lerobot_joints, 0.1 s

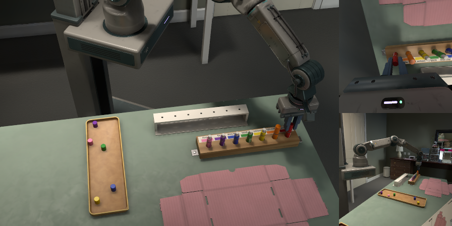R joints 3 69 -29 54 32 63 30, 722 -184 82, 2 0 -100, -86 -50 -2, 15. Torso joints 558. Base. Camera 659 -1086 1091, -24 61 -76, 93 37 0
{"j1.pos": 3.4, "j2.pos": 69.2, "j3.pos": -29.2, "j4.pos": 53.9, "j5.pos": 31.5, "j6.pos": 62.5, "j7.pos": 29.7, "grip.pos": 14, "t1.pos": 557.5, "forward.pos": 0.0, "left.pos": 0.0, "turn_left.pos": 0.0}

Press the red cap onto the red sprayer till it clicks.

{"j1.pos": 3.6, "j2.pos": 69.7, "j3.pos": -29.2, "j4.pos": 52.8, "j5.pos": 31.2, "j6.pos": 63.7, "j7.pos": 30.2, "grip.pos": 0, "t1.pos": 556.5, "forward.pos": 0.0, "left.pos": 0.0, "turn_left.pos": 0.0}
